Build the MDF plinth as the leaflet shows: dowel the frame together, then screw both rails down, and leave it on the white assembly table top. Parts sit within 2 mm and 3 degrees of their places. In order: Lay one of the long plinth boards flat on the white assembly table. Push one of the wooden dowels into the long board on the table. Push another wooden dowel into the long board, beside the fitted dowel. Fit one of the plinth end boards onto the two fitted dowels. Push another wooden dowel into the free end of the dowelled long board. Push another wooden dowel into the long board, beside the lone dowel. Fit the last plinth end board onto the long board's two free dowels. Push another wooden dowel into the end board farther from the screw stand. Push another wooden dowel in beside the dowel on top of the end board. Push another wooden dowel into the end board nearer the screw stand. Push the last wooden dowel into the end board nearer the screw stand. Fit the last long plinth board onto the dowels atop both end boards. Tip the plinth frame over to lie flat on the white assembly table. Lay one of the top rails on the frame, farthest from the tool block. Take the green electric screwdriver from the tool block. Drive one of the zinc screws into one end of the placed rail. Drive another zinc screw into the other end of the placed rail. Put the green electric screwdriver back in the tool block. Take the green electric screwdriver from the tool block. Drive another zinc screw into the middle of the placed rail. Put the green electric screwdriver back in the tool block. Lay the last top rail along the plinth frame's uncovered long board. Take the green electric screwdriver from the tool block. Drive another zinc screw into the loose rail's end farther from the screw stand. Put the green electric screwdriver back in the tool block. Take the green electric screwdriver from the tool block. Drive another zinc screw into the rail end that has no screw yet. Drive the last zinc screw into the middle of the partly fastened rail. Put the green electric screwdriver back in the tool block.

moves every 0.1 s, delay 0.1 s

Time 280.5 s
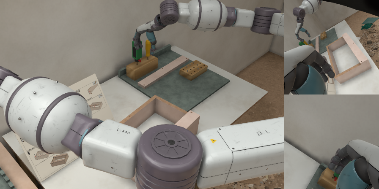C539 R505698584499600498427500569066t522515653i534601654m509601654e641656571 L438666411499600500441500419051t521478653i530407655m506407655e514614337

R485490548501501501500e484487496
R485493549501502500500e480486494
R486500546501503500500
R488509540502503500500
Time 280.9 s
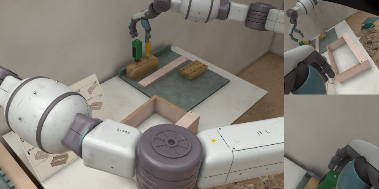C539 R499694606499600498429501570066t522515653i534601654m509601654e633650570 L438666411499600500441500419051t521478653i530407655m506407655e514614337

R491511530502502500500
R494508519
R498505509
hold
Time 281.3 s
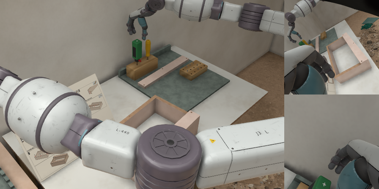C539 R496698618500600499430500572066t522515653i534601654m509601654e625649566 L438666411499600500441500419051t521478653i530407655m506407655e514614337

hold
hold
hold
hold
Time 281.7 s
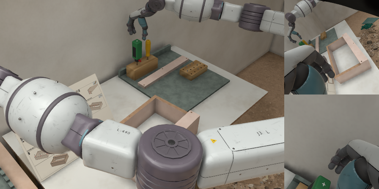C539 R496698618499600500430500572066t522515653i534601654m509601654e625649566 L438666411499600500441500419051t521478653i530407655m506407655e514614337

R499501500
hold
hold
hold
R498511500500499500500t500504500i500496500m500497500
